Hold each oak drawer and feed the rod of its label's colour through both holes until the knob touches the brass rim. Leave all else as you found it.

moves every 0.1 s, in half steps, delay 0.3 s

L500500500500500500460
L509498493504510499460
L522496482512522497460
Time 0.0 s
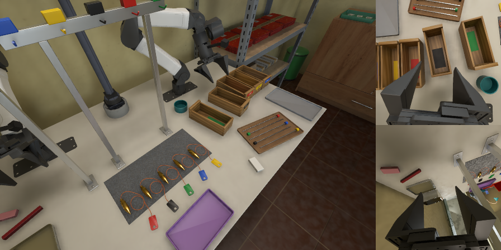C548 R396602298537584461579493561075 L532603404536585462412516455075

L537496469522538496475
L551498459529550494500
L559504451535556492500
L559512442538558494500
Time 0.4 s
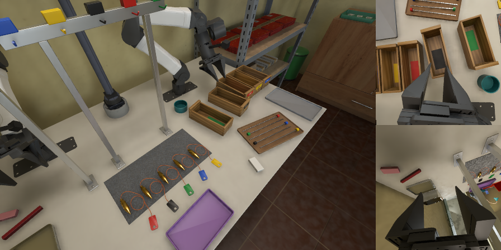C548 R396602298537584461579493561075 L533603402532587462409517462025

L557518437538558496500
L555516435538558496500
L557516435540558495500
L559518436540558493500
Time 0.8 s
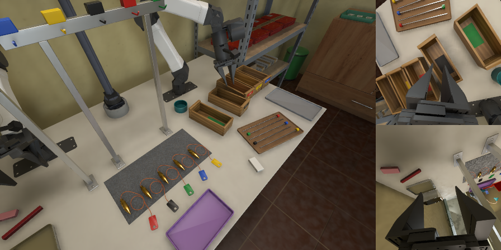C548 R396602298537584461579493561075 L543605393522593472403523502024

L560520434542558493500
L558520432542558493500
L557522428541558491500
L555522427539560491500
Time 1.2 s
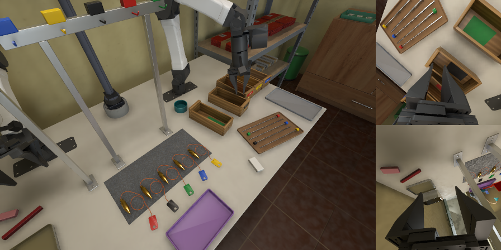C548 R396602298537584461579493561075 L551608384518597485409522535024

L553524427539558491500
L550524432539556491500
L547524437537552492500
L545522444535546492500
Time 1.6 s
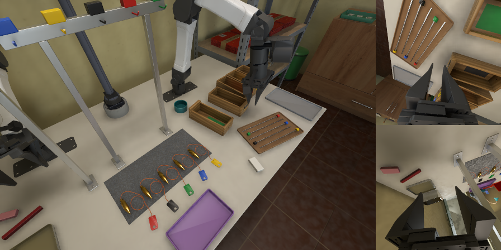C548 R396602298537584461579493561075 L561611370522598503430513570024

L533530456528536494500
L523542469520526497500
L510544483514516498500
hold
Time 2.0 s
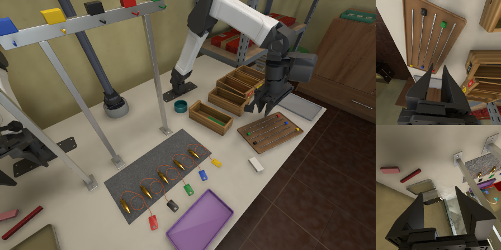C548 R396602298537584461579493561075 L569614361529595514452501588024

hold
hold
L508510500500502500491
L526524511
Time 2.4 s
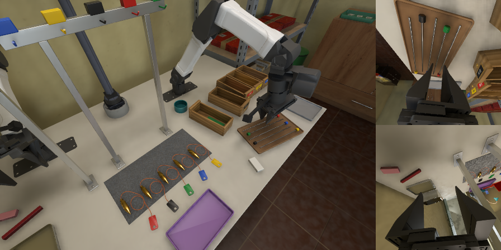C548 R396602298537584461579493561075 L570619359530594518458497591024

L546542525498500501500
L559554533496498501500
L556560536
L534558526
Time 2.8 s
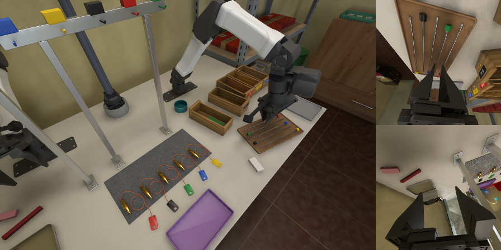C548 R396602298537584461579493561075 L572620360531594517458497591015

L513554515
L500540508502500506500
hold
L496518501
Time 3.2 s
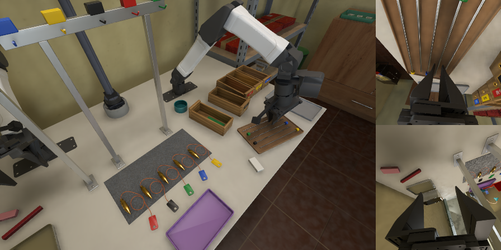C548 R396602298537584461579493561075 L581628364532594516457499590015

hold
L496516501501502504485
L494518502
L495520504
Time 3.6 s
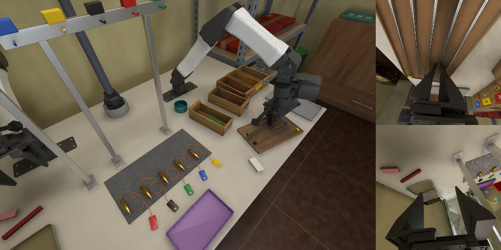C548 R396602298537584461579493561075 L581630365531594516457499590015

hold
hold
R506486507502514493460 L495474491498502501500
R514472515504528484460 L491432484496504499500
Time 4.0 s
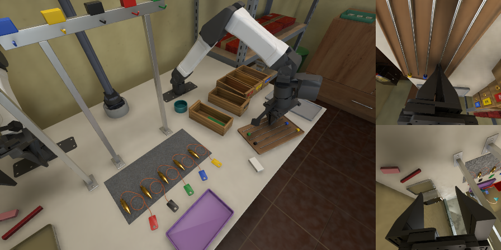C548 R396602298537584461579493561075 L581630365531594516457499590003

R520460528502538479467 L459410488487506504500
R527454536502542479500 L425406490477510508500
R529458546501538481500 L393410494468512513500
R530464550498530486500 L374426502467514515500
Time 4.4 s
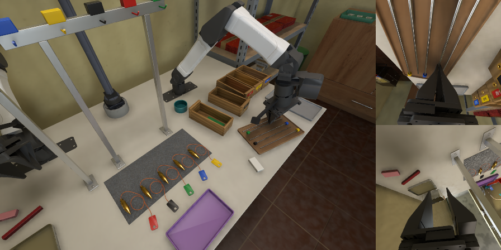C548 R397600299537583459584488553027 L579627364529594516458498591003

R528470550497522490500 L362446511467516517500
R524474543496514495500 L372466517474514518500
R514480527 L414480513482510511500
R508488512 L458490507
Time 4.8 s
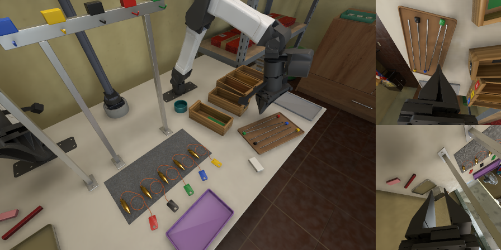C548 R403594308535580452592480533026 L560612364522597495464513593000

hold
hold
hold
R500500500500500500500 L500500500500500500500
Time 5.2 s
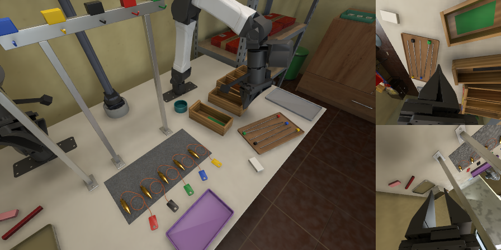C548 R405592311535579450593478530026 L550610366517598488467517593000

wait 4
L533508483512500492524
L564516468525502485500
L594522456535502476500
L597528459537502475500
L578538466530500479500
L553544473519500485500
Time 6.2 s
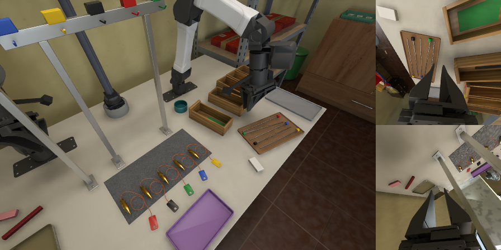C548 R405592312535579450593478530026 L556611363522597496468511594024

L527538484510500491500
hold
L510508491
hold
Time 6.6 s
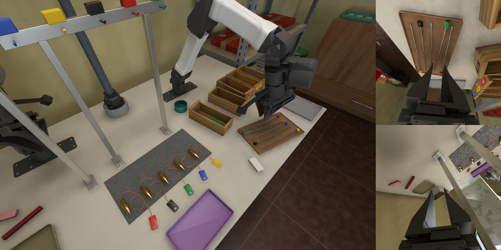C548 R405592312535579450593478530026 L567616358532594510469500595024

L509508495499498498492
L519528507501500502500
L530548519501500504500
L536564523504500505500
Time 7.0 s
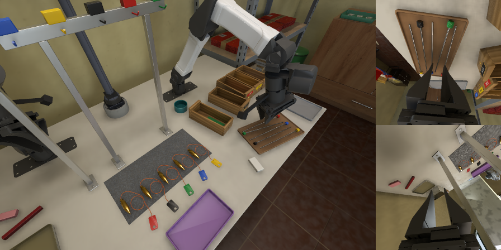C548 R405592312535579450593478530026 L569618358534593511469499595024

L534572526
L520568519504500505500
L506558513
L498540507502500506500
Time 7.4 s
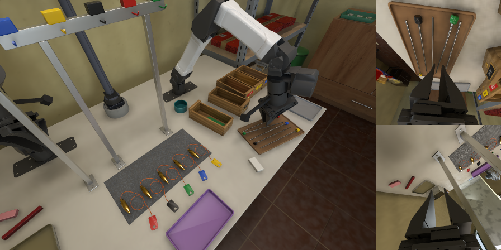C548 R405592312535579450593478530026 L574624360533594512469499595016

hold
hold
L495526505501500504484
L494528508
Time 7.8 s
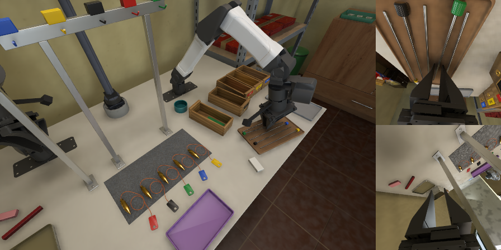C548 R405592312535579450593478530026 L576630361532594512469498595016

hold
hold
L493528504502500506500
hold
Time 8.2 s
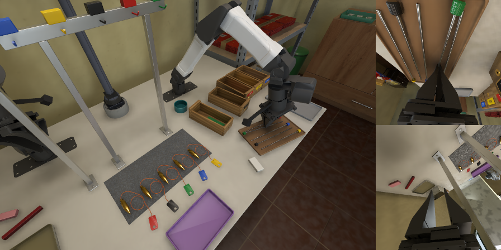C548 R405592312535579450593478530026 L576630362533594513469498595003

hold
R517494522505496495500 L493486498499500502500
R538490548509494487500 L487446491494500500500
R571482578512490476500 L457420493485498506500
R598474600515490465500 L428402493475498513500
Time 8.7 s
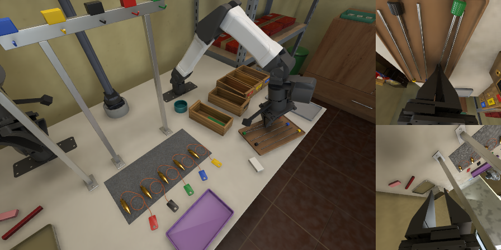C548 R405592312535579450593478530026 L576630362533594512469498595003

R617470615517490458500 L397398495467502515500
R625466621517492456500 L376412501465506518500
R625462623517494456500 L362434511466508520500
R621458624519498455500 L356452519468510519500
